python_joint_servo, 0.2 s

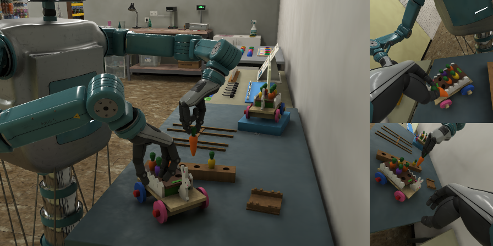R joints 66 43 -48 86 86 -76 -31, 540 -211 1043, 0 1 -100, 45 90 0, 30, tips 15 25 124, 24 69 125, 6 69 125. L joints 91 21 -84 68 119 -80 -70, 499 50 1063, 1 1 -100, 42 91 1, 4, tips 15 -32 124, 16 -59 125, 6 -44 63. Torso joints 363. Base. Camera 930 -806 1403, -45 84 -32, 88 47 0
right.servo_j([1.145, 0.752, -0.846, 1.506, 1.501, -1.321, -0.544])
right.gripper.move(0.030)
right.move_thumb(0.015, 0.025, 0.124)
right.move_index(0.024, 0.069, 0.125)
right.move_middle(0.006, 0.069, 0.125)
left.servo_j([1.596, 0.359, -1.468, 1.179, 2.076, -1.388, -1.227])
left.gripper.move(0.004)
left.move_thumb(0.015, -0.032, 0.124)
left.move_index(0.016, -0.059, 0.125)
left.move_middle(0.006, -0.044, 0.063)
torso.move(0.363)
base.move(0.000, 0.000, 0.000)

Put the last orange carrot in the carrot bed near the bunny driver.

right.servo_j([1.144, 0.751, -0.847, 1.505, 1.500, -1.320, -0.544])
right.move_thumb(0.016, 0.024, 0.125)
left.servo_j([1.576, 0.251, -1.498, 1.141, 2.071, -1.355, -1.247])
left.gripper.move(0.000)
left.move_thumb(0.016, -0.041, 0.121)
left.move_index(0.017, -0.050, 0.122)
